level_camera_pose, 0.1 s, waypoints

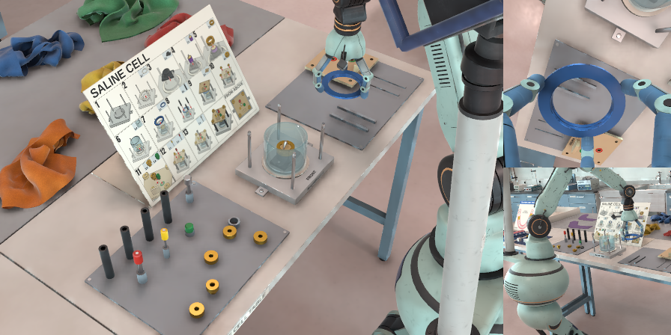R 208 962 1261, 1 100 1, -76 0 65, 101, tips 0 -64 147, 45 27 146, -51 30 147. Base. Camera 1100, 0 70 71, 100 1 0
R552740565501600501424500565101t500500500i500500500m500500500 B500500500

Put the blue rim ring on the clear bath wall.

R528735539501600500424501565087t500511500i486491499m514491500
